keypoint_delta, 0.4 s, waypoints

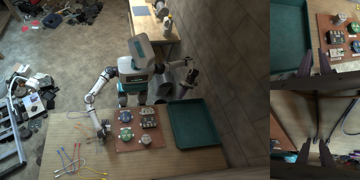R -207 1392 470, -1 74 67, -100 0 -1, 26. L 473 1138 615, -30 82 -49, -91 -40 -12, 20. Base. Camera 1411, 5 86 52, 100 -6 0

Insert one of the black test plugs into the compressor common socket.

R500504501475501499527501500 L500500500 B500500500
